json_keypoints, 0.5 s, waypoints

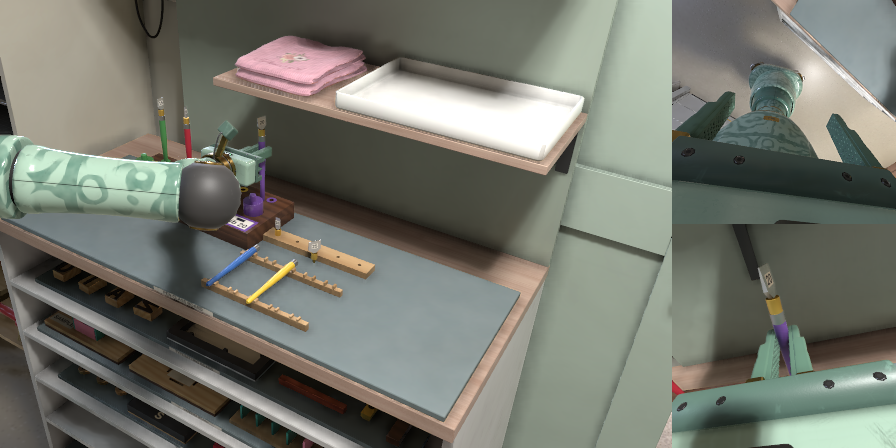R 553 -531 1037, 91 -41 -9, -41 -91 0, 13. L 349 -2 1213, 0 0 -100, 0 -100 0, 110. Base. Camera -634 -789 1609, 85 7 -52, 11 -99 5
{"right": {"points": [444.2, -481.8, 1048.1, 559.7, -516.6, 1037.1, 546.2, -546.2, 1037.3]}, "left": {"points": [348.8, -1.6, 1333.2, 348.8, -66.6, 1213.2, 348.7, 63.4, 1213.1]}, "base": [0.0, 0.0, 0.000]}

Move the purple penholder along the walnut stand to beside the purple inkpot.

{"right": {"points": [464.1, -491.2, 1046.5, 576.9, -532.0, 1035.8, 568.6, -550.1, 1035.7]}, "left": {"points": [348.4, -1.6, 1333.3, 348.4, -66.7, 1213.4, 348.3, 63.3, 1213.2]}, "base": [-0.1, -0.1, 0.000]}
